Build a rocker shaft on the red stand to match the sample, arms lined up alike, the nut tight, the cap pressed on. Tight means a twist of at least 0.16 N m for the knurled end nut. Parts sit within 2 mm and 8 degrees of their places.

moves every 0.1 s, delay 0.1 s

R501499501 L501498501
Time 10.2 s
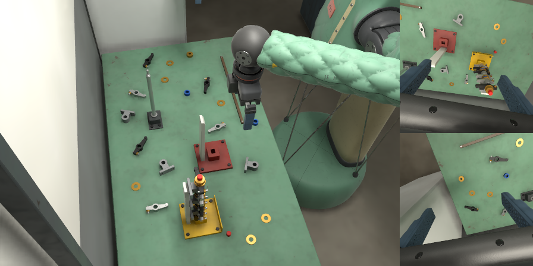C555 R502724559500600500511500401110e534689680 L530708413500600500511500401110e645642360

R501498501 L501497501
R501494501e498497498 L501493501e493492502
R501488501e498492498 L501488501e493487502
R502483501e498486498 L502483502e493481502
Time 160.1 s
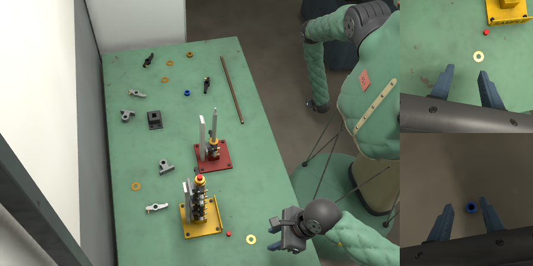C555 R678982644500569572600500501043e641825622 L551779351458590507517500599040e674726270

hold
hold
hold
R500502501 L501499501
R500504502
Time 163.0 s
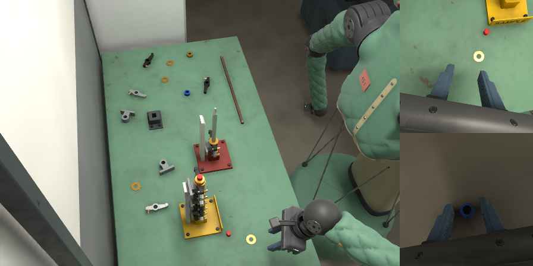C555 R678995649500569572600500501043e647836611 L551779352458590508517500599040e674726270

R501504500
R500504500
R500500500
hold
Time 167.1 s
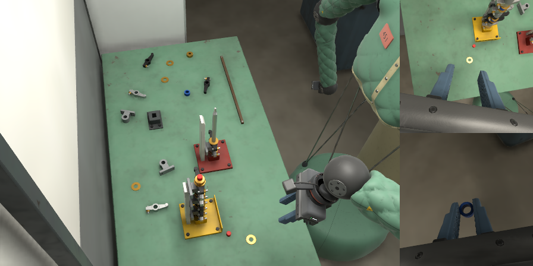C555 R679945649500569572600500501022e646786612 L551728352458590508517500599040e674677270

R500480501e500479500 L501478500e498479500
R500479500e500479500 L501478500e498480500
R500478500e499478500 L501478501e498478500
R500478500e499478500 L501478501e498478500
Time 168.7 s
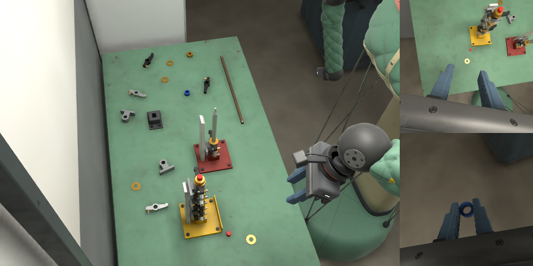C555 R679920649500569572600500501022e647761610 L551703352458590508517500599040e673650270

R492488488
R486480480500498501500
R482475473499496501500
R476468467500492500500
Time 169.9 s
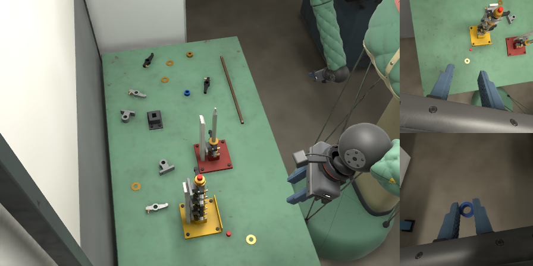C555 R647880606466570563588500548022e625739629 L551703351458590507517500599040e674650270

R468461457500480500500e479487505
R467460456500479501500
R467460456500480501500
R468460456500480501500
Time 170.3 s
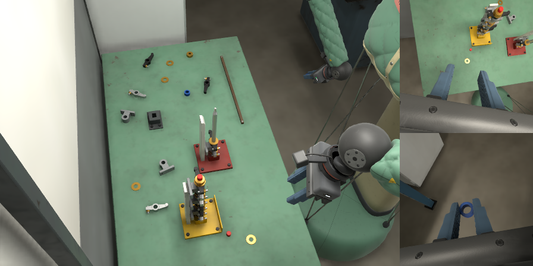C555 R634864588450570551571500570022e618733632 L551703351458590507517500599040e674650270

R467461457500479501500
R467460456500479501500e479485503
R468461456500479501500e479485502
R467461457500479501500e480484503
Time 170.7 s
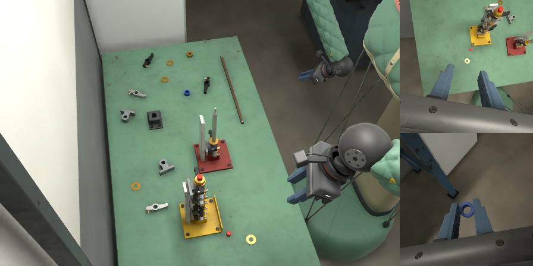C555 R622850572439570537551500586022e612728633 L551703351458590507517500599040e674650270

R467460457500479501500e481483503
R467459456500480501500
R467460456500480501500 L501498501
R467460456500480501500
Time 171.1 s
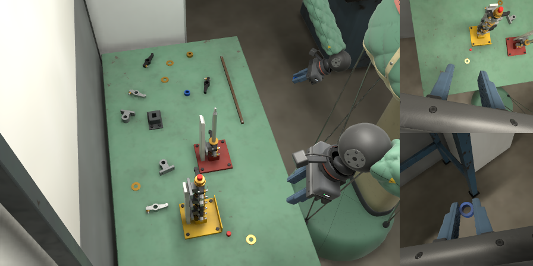C555 R608833554430569518525500597022e604721635 L551703351458590507517500599040e674650270

R467460456499480500500
R467460457499481500500e480478503
R467461458500481501500e480480501
R467460456500482501500e480481500
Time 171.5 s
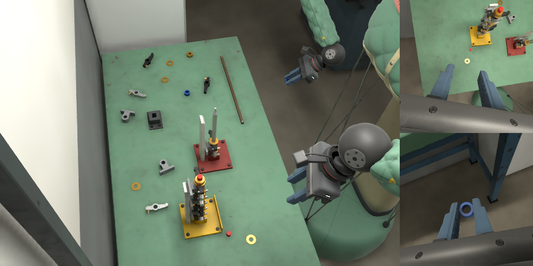C555 R592815534428569496494500600022e595711636 L551703351458590507517500599040e674650270

R467459456499482500500e481481498
R467460457499483500500
R467461458500484500500
R467460458500485500500
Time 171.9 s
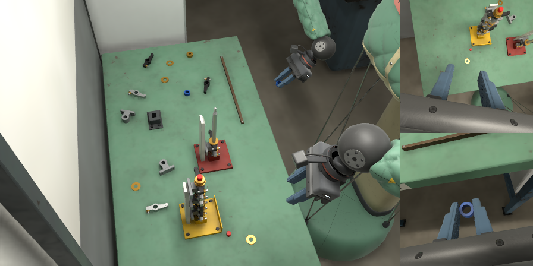C555 R578799516431570479470500595022e588704636 L551703351458590507517500599040e674651270

R467460458499486500500e473484490
R467460458499487501500e469484487
R467460457500488500500
R467460457500492500500
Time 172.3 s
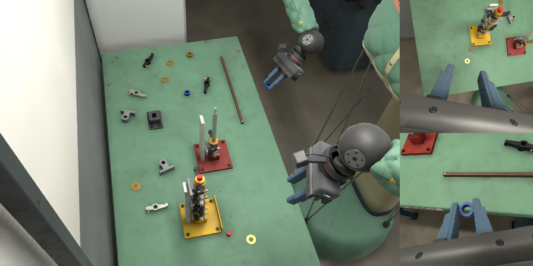C555 R564783498437569466452500588022e576698631 L551703351458590507517500599040e674650270

R467460457
R466459457
R466460458e456490464
R466460458
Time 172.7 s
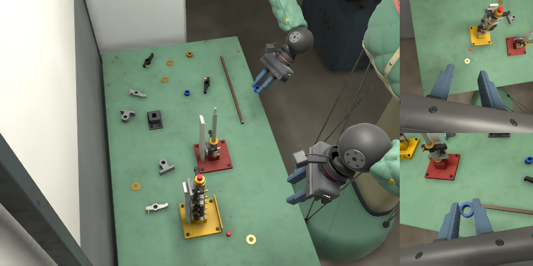C555 R551769483438569464450500587022e564696622 L551703351458590508517500599040e674650270

R466461458
R466461457
R466460458
R466462459
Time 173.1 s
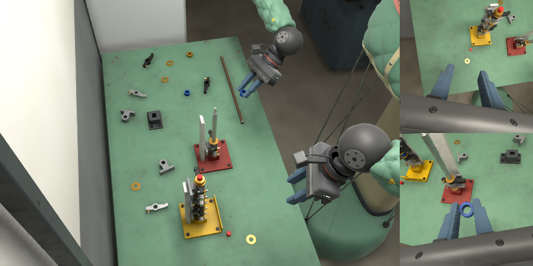C555 R536753464438570464450500587022e547691607 L551703351458590508517499599040e675650270

R465462459e467476461
R465463459
R467466461
R473475468
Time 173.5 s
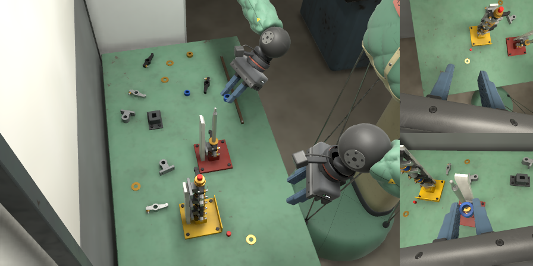C555 R519736445438569464450500587022e531680587 L551703351458590508517500599040e675651270

R480485477
R490494489
R497498498
R500500502
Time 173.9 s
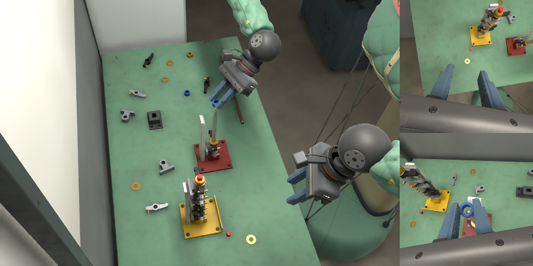C555 R514733438438569464450500587022e527678581 L551703351458590508517499599040e674650270

hold
hold
R501499500
R501500500
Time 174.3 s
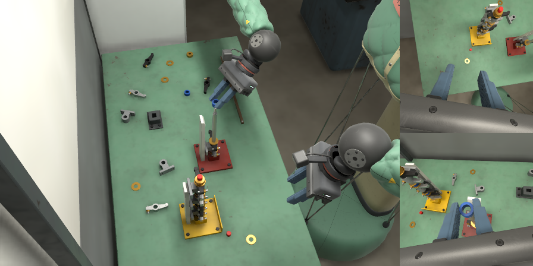C555 R513733439437569464450500587022e527678581 L551703351458590508517500599040e675651270

R501506500500499500500
R500513501
R500516501
R501515501
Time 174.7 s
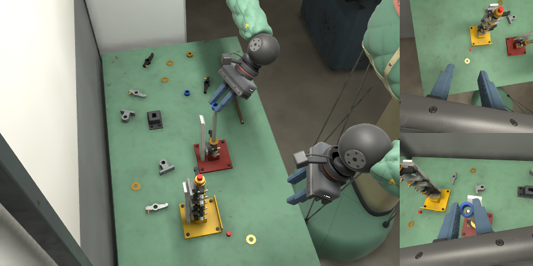C555 R513737438438569464449500586022e528680581 L551703351458590508517499599040e675651270

R501515501
R501515501
R501516501
R501518501
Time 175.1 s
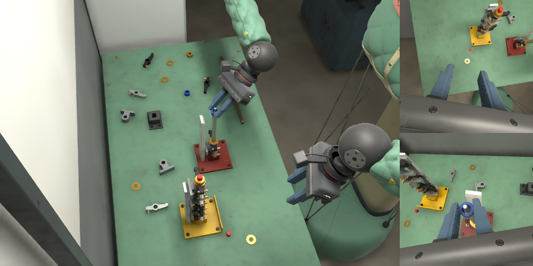C555 R513745438438569464449500586022e529685581 L551703351458590508517499599040e675651270

R501525501
R501532501
R501543501
R501549501
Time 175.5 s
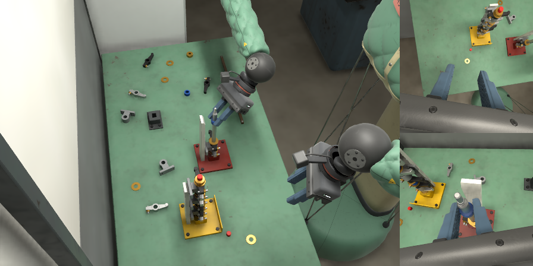C555 R513758438438569464449500586022e530693580 L551703351458590508517500599040e675651270

R502547501e505525493
R501537501e504519493
R501528502e503514494
R502519502
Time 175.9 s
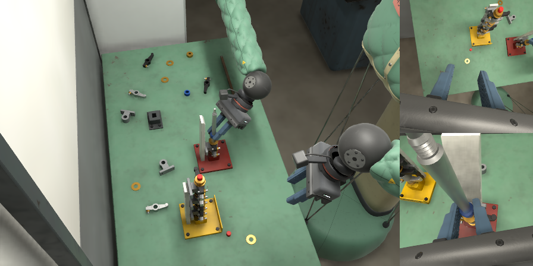C555 R513776438438569464449500586022e533701578 L551703351458590508517500599040e675650270

R501510501
R501506501500500500513
hold
hold
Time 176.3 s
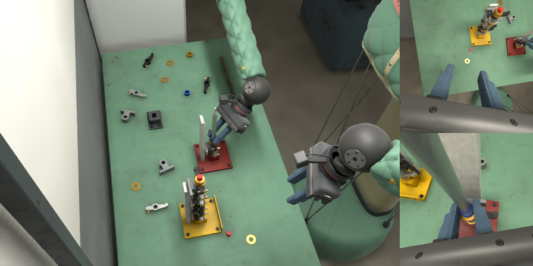C555 R513779438438569464449500586025e533703578 L551703351458590508517499599040e675651270

hold
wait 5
R501498502
hold
hold
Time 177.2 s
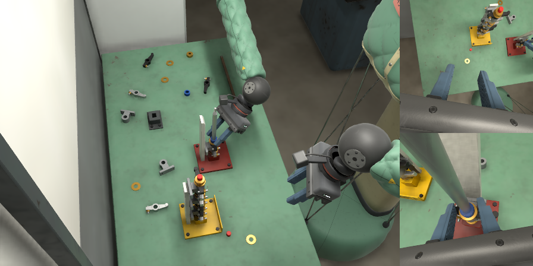C555 R513779438438569464449500586035e533703578 L551703351458590508517499599040e675651270

hold
R507491505
R514484508
R518481507500502500500
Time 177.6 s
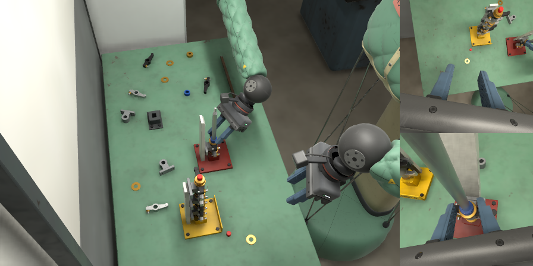C555 R515777439438569464449500586035e534703578 L551703351458590508517499599040e675651270

R519482501500504500500
R521486484500506500500
R522491468500509500513
R522499452500511500500
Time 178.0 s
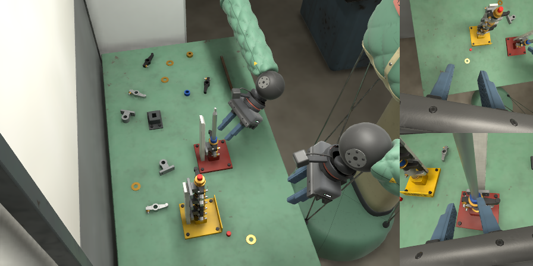C555 R524771434435570469457500590036e531706570 L552703351458590507517500599040e675651270

R520506443500513500500
R518512439500513500500
R517515438500514500500
R516518439499514501500e511531416
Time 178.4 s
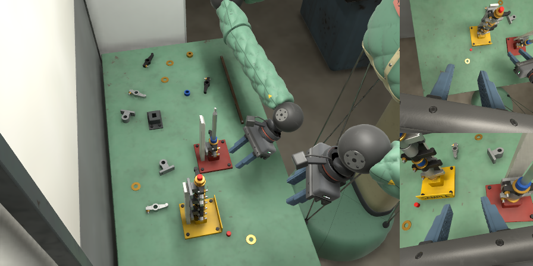C555 R530775412431570480472500596048e530717546 L551703351458590508517499599040e674650270

R516522440499514501500
R513525441500513500500
R512527443500512500500
R512529446500512500500
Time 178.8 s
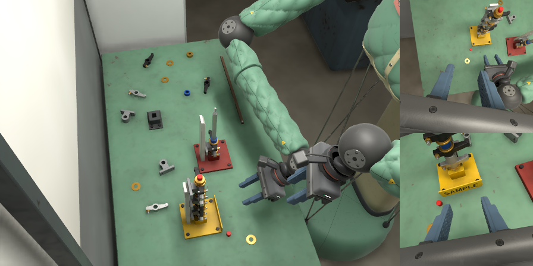C555 R536786384428570496494500600048e539732506 L551703351458590508517500599040e674650270

R512532448499511500500
R510531457499509501500
R507527469500506501500
R504519483500503500500
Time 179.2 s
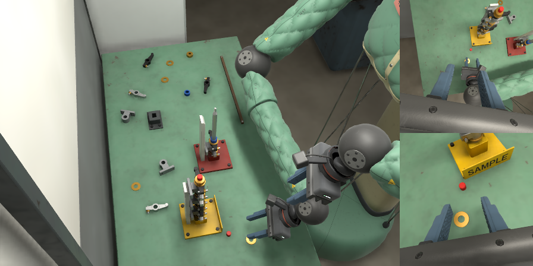C555 R540799365428569506507499600048e551740484 L551703351458590508517499599040e673650270

R501510494
hold
R500500501
hold
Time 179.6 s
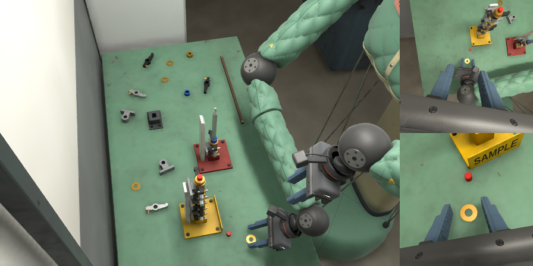C555 R540802363428570506508500600048e553741482 L551703352458590507517500599040e673650270

hold
hold
R501501501
R502503501
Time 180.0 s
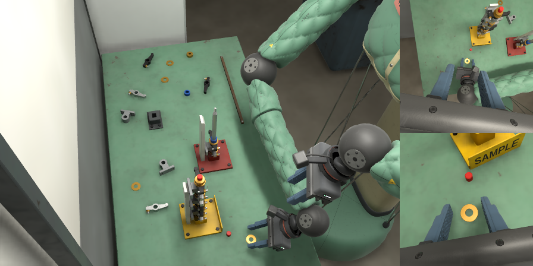C555 R540802363428570506508500600048e553741481 L551703351458590508517499599040e674650270

R502504501
R501504501
R500503501
R500502501
